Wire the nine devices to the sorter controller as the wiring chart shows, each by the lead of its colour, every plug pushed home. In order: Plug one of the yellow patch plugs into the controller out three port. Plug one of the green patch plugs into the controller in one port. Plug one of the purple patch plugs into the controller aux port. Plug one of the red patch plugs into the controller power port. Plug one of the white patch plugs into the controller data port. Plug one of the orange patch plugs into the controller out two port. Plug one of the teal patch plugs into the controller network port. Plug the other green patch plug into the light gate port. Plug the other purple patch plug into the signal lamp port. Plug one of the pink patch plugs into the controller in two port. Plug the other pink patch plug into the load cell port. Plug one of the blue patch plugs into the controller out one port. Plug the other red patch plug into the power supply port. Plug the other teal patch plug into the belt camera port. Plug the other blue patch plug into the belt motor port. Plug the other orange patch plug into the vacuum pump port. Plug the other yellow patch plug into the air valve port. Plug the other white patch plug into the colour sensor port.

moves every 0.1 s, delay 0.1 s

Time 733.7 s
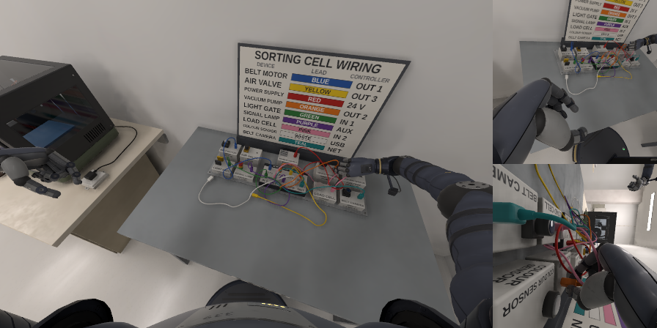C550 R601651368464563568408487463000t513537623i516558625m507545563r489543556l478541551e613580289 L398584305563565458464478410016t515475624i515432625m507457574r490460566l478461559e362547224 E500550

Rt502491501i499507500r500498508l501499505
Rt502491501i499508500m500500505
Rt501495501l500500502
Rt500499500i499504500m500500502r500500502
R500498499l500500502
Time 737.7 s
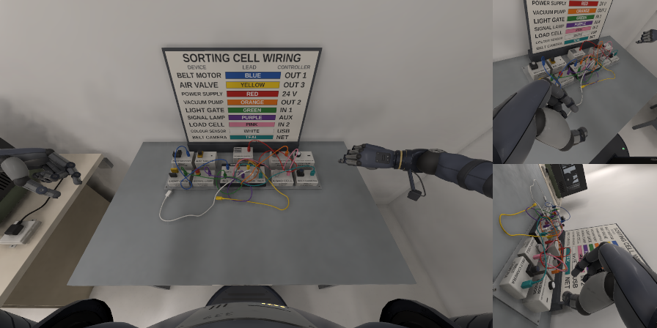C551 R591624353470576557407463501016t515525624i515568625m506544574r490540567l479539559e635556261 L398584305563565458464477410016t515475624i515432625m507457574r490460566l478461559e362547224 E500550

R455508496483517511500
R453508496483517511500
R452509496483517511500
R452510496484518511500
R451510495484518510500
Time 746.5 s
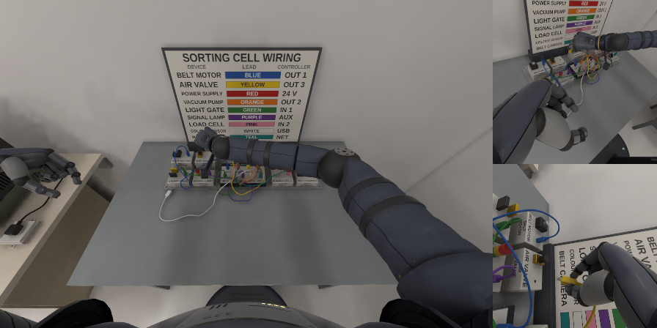C551 R464628381509579561412478543000t516539624i515562626m506545563r489543556l478542551e555580313 L398584305563565458464477410016t515475624i515432625m507457574r490460566l478461559e362547224 E500550

R492512519513486484500e479500498
R493517517513487485500e480512493
R496527510509491489500e482521489
R499535504505495494500e484523488
R500533501e487519489
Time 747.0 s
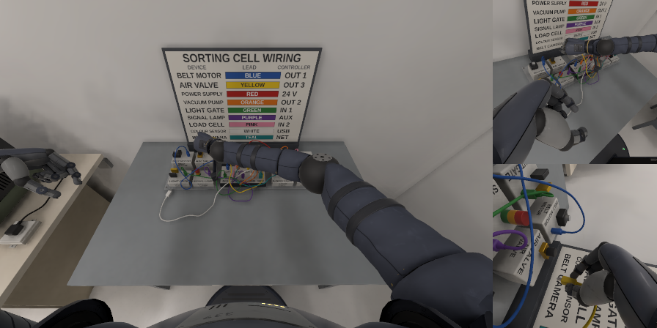C551 R460638391513562578402496519000t516539624i515562626m506545563r489543556l478542551e544582311 L398584305563565458464477410016t515475624i515432625m507457574r490460566l478461559e362547224 E500550

R500525500
R500513499
hold
Rt500515494
hold
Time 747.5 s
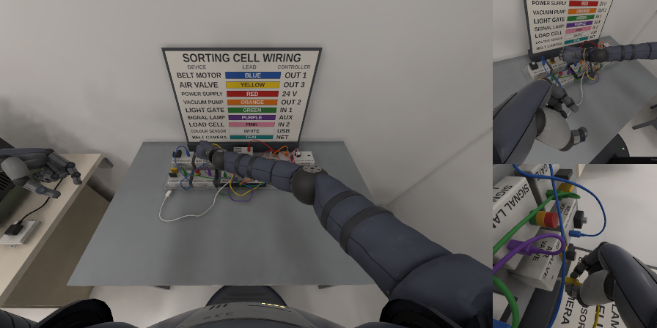C551 R460647391513561579402497518000t516539624i515562626m506545563r489543556l478542551e539589307 L398584305563565458464477410016t515475624i515432625m507457574r490460566l478461559e362547224 E500550

R500500500
hold
R499501500502500500500
R499504500505500500500
R500507500505500501500
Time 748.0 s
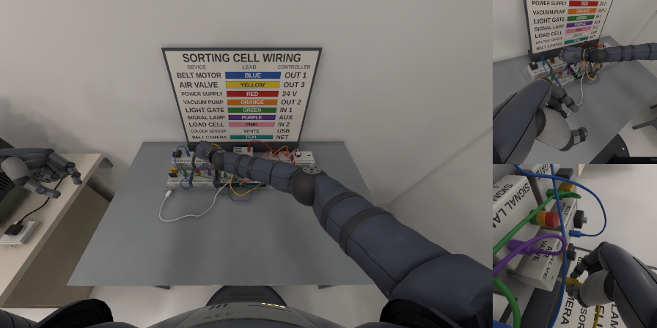C551 R460647391513559580402496518000t515539624i515562626m506545563r489543556l478542551e539589306 L398584305563565458464477410016t515475624i515432625m507457574r490460566l478461559e362547224 E500550

R500506500
R501505500501500500500
R501504500
R500503499
hold
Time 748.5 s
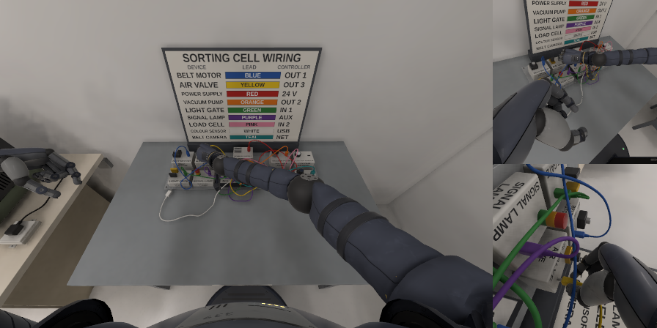C551 R460650391512556582402495518000t514539624i515562626m506545563r489543556l478542551e538593304 L398584305563565458464478410016t515475624i515432625m507457574r490460566l478461559e362547224 E500550

Rt503514495
hold
hold
R501499501
R501496501
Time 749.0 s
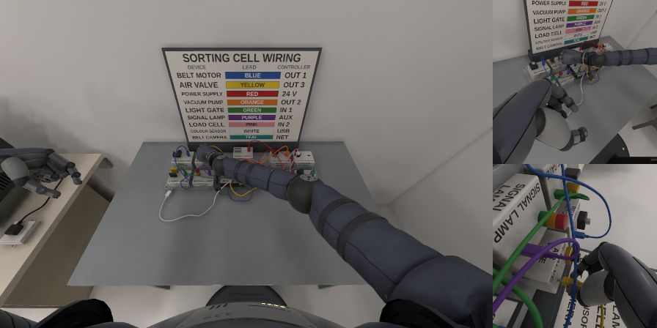C550 R460650391512556582402495518000t514539624i515562626m506545563r489543556l478542551e537593304 L398584305563565458464478410016t515475624i515432625m507457574r490460566l478461559e362547224 E500550

R501495501497500501500
R502495501493500503500
R502496501492500503500
R501497501493500503500
R501498501495500502500
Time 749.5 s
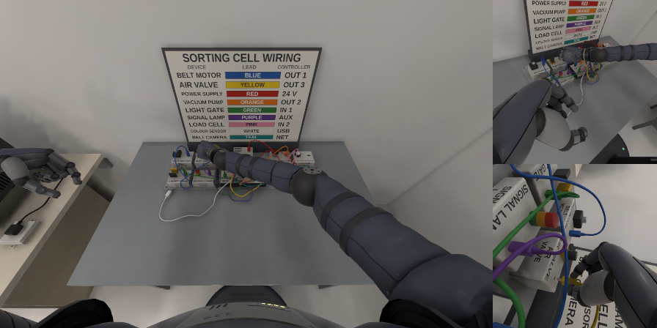C551 R460648391510563577402493519000t515539624i515562626m506545563r489543556l478542551e539590306 L398584305563565458464477410016t515475624i515432625m507457574r490460566l478461559e362547224 E500550

hold
hold
R500500499
R500500499501500500500
R499501499503500497500
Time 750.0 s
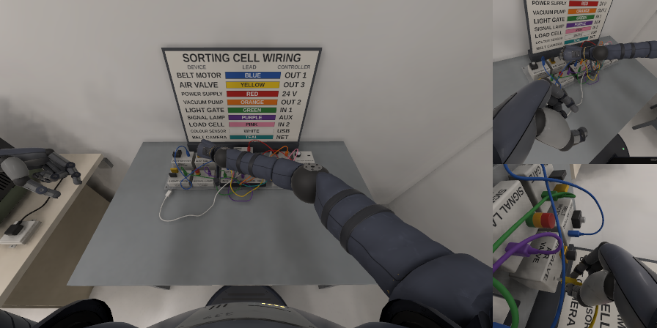C551 R460648391509566575402492519000t515539624i515562626m506545563r489543556l478542551e540588307 L398584305563565458464477410016t515475624i515432625m507457574r490460566l478461559e362547224 E500550

R498502498505500495500
R498503498504500496500
R499504499
R500505500
R501504500
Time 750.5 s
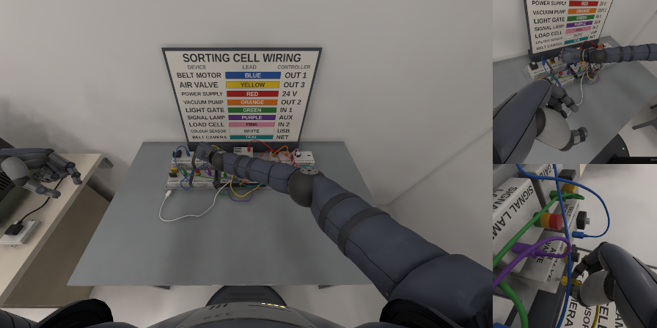C551 R460649391513561578402497519000t515539624i515562626m506545563r489543556l478542551e538589306 L398584305563565458464477410016t515475624i515432625m507457574r490460566l478461559e362547224 E500550

R500502500
hold
hold
hold
R501501501t504523490i505475490
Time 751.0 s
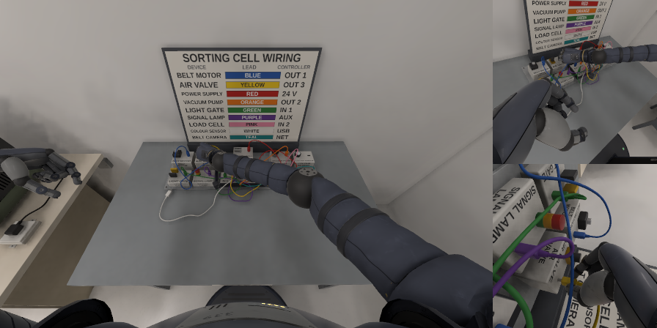C550 R460650391513561578402497518000t514539624i515562626m506545563r489543556l478542551e537590306 L398584305563565458464478410016t515475624i515432625m507457574r490460566l478461559e362547224 E500550

Rt505529485i506469485
R502504501t505530485i506468485
R502506501
R503508500
R504509501
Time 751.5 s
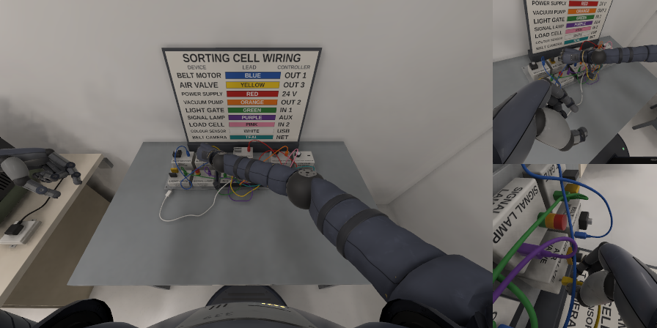C550 R460651391512561578402496518000t514540623i516561626m506545563r489543556l478542551e537591305 L398584305563565458464478410016t515475624i515432625m507457574r490460566l478461559e362547225 E500550

R505511502
R505512502
R505510502
hold
R503505502
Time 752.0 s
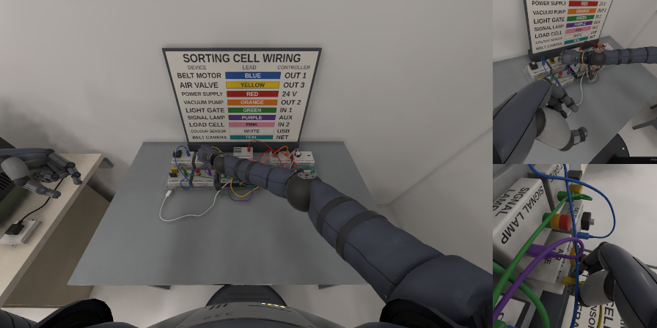C550 R460652391512560579402496518000t513541623i515562626m506545563r489543556l478542551e536592305 L398584305563565458464478410016t515475624i515432625m507457574r490460566l478461559e362547225 E500550

R501501502
hold
hold
hold
R500500500500500500500
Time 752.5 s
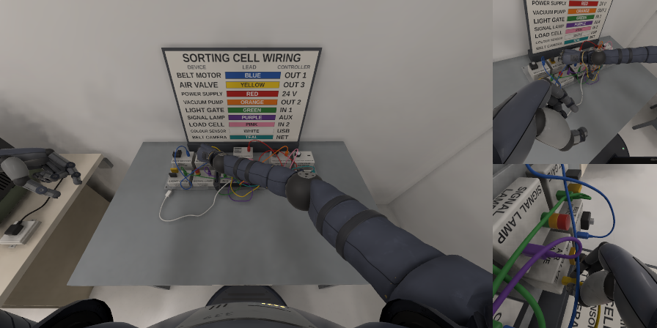C550 R460652391512561578402496518000t514540623i516562626m506545563r489543556l478542551e536591305 L398584305563565458464478410016t515475624i515432625m507457574r490460566l478461559e362547224 E500550

hold
hold
hold
R500500500
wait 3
Rt504528486i505469485
Rt502514495i502484495
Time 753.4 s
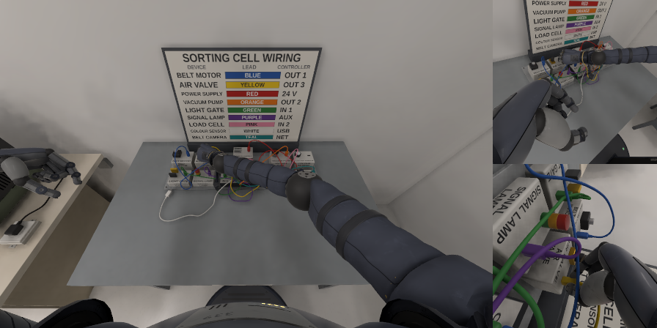C551 R460651391512561578402496518000t515540624i516561626m506545563r489543556l478542551e536591305 L398584305563565458464477410016t515475624i515432625m507457574r490460566l478461559e362547224 E500550

Rt500499500i500501500
Rt500498500i500502500
Rt500498500i500503500
Rt500497500i500503500
Rt501492500i500505500m500499503r500498502l500499502
Rt500491500i499502499r500499504l501497503
Rt500493500i499499499m500498508r500498507l501498505
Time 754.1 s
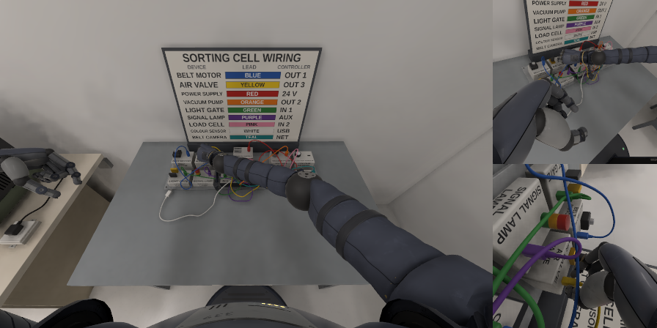C551 R460652391512561578402496518006t514535624i516566626m506545564r490543556l478541551e536591304 L398584305563565458464477410016t515475624i515432625m507457574r490460566l478461559e362547224 E500550

Rm500499507l500499503
Rm500500506r500500504l500500502 Lt500501500
R500497498m500501503r500500502l500500502 L501502501500495501500t500502500i500498500e502492494
R500494494m500500502r500500502 L501507503501488502500e504479488
R501491491m500500502r500500502l501500502 L502510504502484503500e507468485
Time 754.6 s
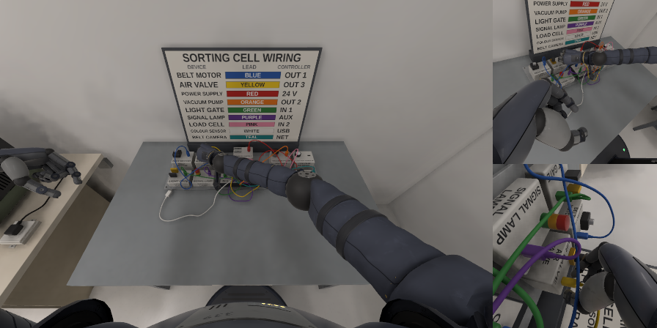C551 R460651390512561578402496518011t514528624i515566625m507543572r490541563l478539556e537591305 L398584305564566460467477409016t515475624i515431625m507457574r490460566l478461559e363545223 E500550

R500484485r500500502l501500502 L504514507503481504500e509462486
R499476478t501497500i500503500 L505521510503477504500e510463492
R505467474r500499501 L505527513503475504500e510463500
R515463473498501501500 L505530514503475505500e508468509
R529465474494503504500 L506532515503475505500e506474518
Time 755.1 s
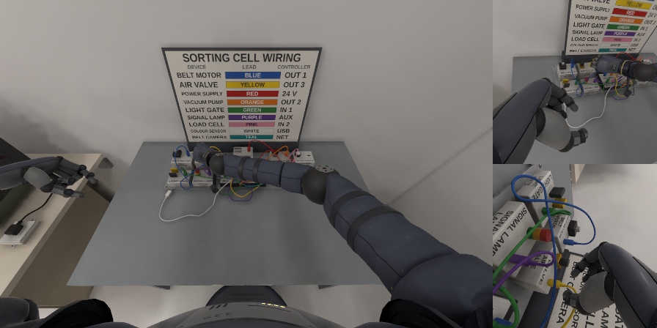C551 R460640381512561578402496518014t515526624i515567625m507543574r490541566l479539559e549589308 L400594311570571489504480402018t515477624i515430625m507457574r490460566l478461559e367526219 E500550

R541469475489506507500 L507533516503475505500e503481526
R548473476486508508500 L508536516503475505500
R550476476485509508500 L508537517503475505500e493509536
R551478476485509509500 L508539518503475504500e487529532
R551478476486508509500 L508542518502474505500
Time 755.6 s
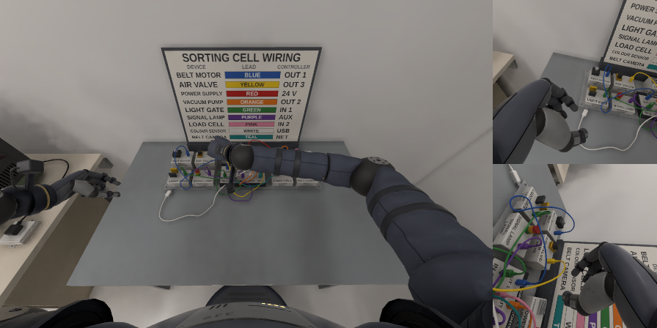C551 R481624366511576564405488530016t515525624i515568625m507544574r490540566l479539559e576583308 L404613321560576524549488414018t515477624i515430625m507457574r490460566l478461559e367520234 E500550

R549480476486508508500 L508543518503475505500
R547482478486508508500e545483482 L508543517503477504500
R546483479487508508500 L508543518502478504500
R547483479487508508500 L509545519502479504500
R549483478486508509500 L511546520502482503500
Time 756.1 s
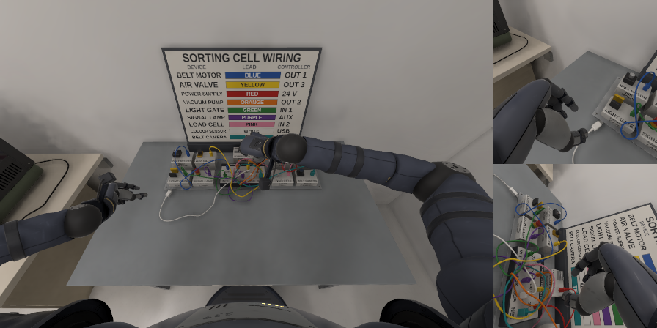C551 R508614352505591542414483547016t515525624i515568625m507544574r490540566l479539559e604576298 L407637332537579549582496444018t515477624i515430625m507457574r490460566l478461559e362563240 E500550

R551483478485508509500 L512544520501488502500e531569510
R553483477485508509500 L510539518501494502500e526546511
R554482477485509510500 L507531514
R553482477484509510500 L505522509
R553483476484509510500 L502510504
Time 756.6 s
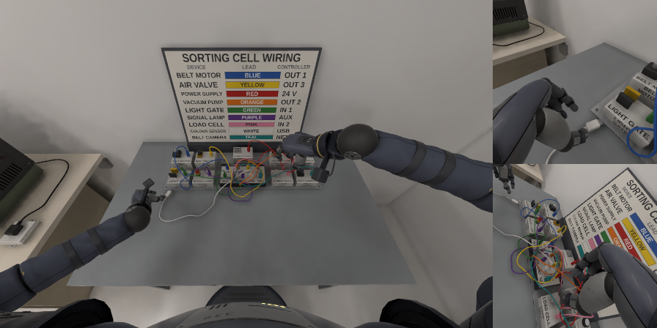C551 R535605337493598517425483564016t515525624i515568625m507544574r490540566l479539559e627565275 L411659341524579556592500460018t515477624i515430625m507457574r490460566l478461559e376598243 E500550

R554484477484509510500
R555484477484509510500
R555484477484509511500
R555485477483510511500
R556485478483510511500
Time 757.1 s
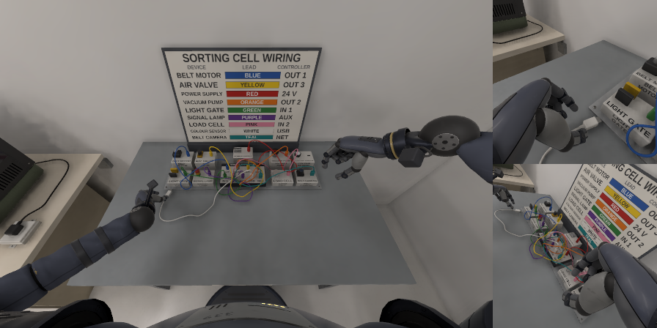C551 R564596323475596491439491579016t515525624i515568625m507544574r490540566l479539559e638553244 L411662343524579557592500460018t515477624i515430625m507457574r490460566l478461559e378600244 E500550

R556485478482510511500
R555486478482511512500e498490469
R554488478481511512500
R549489480481511512500
R540492485481511512500
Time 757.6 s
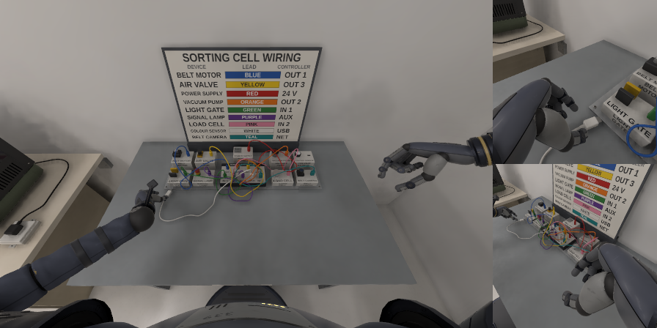C551 R592587308451581469456508590016t515525624i515568625m507544574r490540566l479539559e638545224 L411661343524579557592500460018t515477624i515430625m507457574r490460566l478461559e378600244 E500550

R528495490484509511500
R514498496491505506500
hold
hold
hold
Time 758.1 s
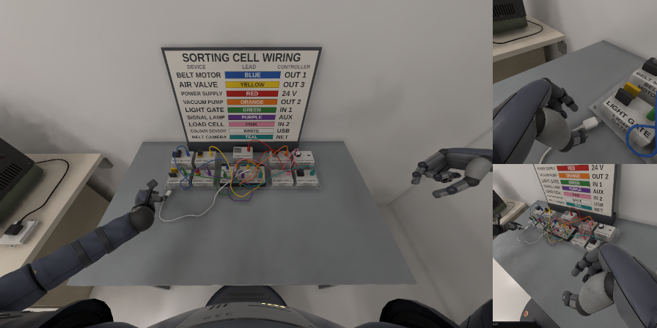C551 R604584303435565460465522591016t515525624i515568625m507544574r490540566l479539559e637544222 L411661343524579557592500460018t515477624i515430625m507457574r490460566l478461559e377600244 E500550

hold
R501500500 L504509506500495500500
L507517511501491499500
L507517511501493499500
L504513508
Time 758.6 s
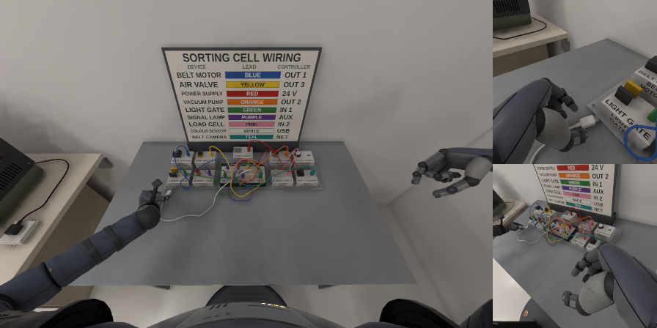C550 R604584303436565460465522591016t515525624i515568625m507544574r490540566l479539559e638544222 L413665345521578559594500467018t515477624i515430625m507457574r490460566l478461559e382605246 E500550

L502509505
L500505503
L500502501
hold
Lt500495500i500504500
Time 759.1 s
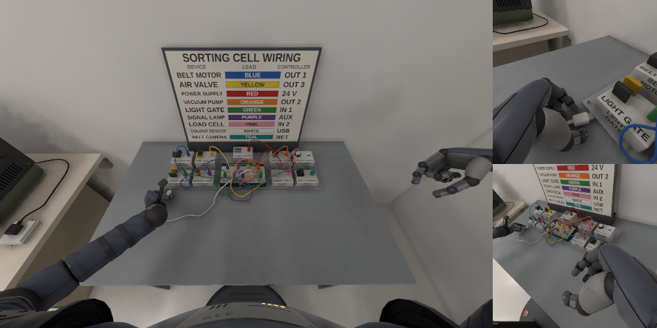C550 R604584303436565460465522591016t515525624i515568625m507544574r490540566l479539559e637544222 L414669348520578559595500469018t516477624i515430625m507457574r490460566l478461559e386609248 E500550

Li500505500
hold
Lt499495500i500505500
Lt499496500i500506500
Lt499496500
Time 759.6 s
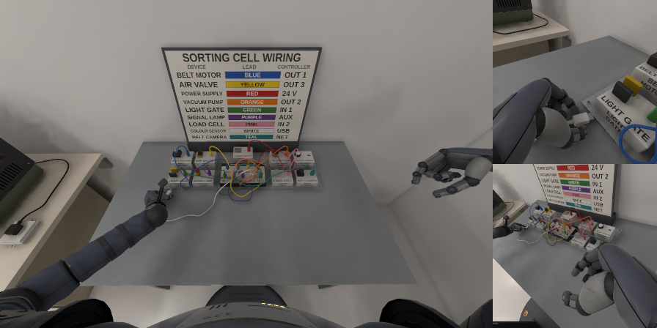C550 R604584303436565460465522591016t515525624i515568625m507544574r490540566l479539559e637544222 L414669348520578560595500469011t516471625i516434626m507457574r490460566l478461559e386609248 E500550

Lt499495500i500506500
Lt499495500i500506500
Lt499495500i501507500
Lt500494498i501507498
Lt500488496i502512495m500500497r500500497l501499498
